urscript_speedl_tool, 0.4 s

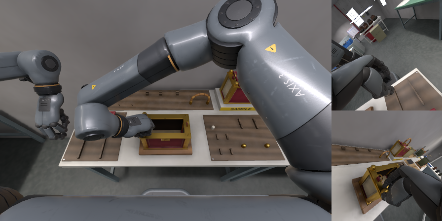R -92 473 229, 0 100 0, 84 0 54, 11, tips 16 33 123, 25 61 125, 6 60 124, -14 42 56. L -371 436 229, 0 100 1, -1 -1 100, 33, tips 16 -22 124, 26 -71 125, 6 -71 124, -13 -40 67. Base. Head 0 55. Camera 1405, 0 82 57, 100 0 0

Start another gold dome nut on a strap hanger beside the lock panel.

speedl(in_tool([0.003, 0.003, 0.001, 0.00, 0.01, 1.33]), a=5) # right
rq_move(255) # right
set_thumb([0.000, 0.000, 0.000]) # right
set_index([0.000, 0.000, 0.000]) # right
set_middle([0.000, 0.000, 0.000]) # right
set_ring([0.000, 0.000, 0.000]) # right
speedl(in_tool([0.000, 0.000, 0.000, 0.00, 0.00, 0.00]), a=5) # left
rq_move(167) # left
set_thumb([0.000, 0.000, 0.000]) # left
set_index([0.000, 0.000, 0.000]) # left
set_middle([0.000, 0.000, 0.000]) # left
set_ring([0.000, 0.000, 0.000]) # left
set_base([0.000, 0.000, 0.000])
set_head([0.00, 0.00])
